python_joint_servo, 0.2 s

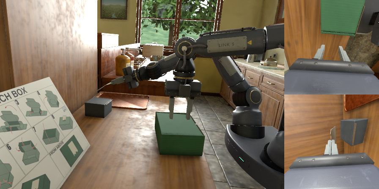R joints -14 41 -14 77 65 -20 22, 760 -241 186, 92 -20 -35, -34 8 -94, 0. L joints -9 24 6 81 -22 81 -70, 490 181 171, 0 0 -100, -100 0 0, 47. Torso joints 395. Base. Camera 641 852 419, -3 -97 -26, -100 2 5
right.servo_j([-0.246, 0.723, -0.251, 1.351, 1.136, -0.354, 0.379])
right.gripper.move(0.000)
left.servo_j([-0.163, 0.425, 0.113, 1.410, -0.392, 1.416, -1.219])
left.gripper.move(0.047)
torso.move(0.395)
base.move(0.000, 0.000, 0.000)

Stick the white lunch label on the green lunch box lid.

right.servo_j([-0.275, 0.632, -0.203, 1.530, 0.998, -0.434, 0.501])
left.servo_j([-0.164, 0.425, 0.113, 1.411, -0.392, 1.416, -1.218])
base.move(0.000, 0.000, -0.001)
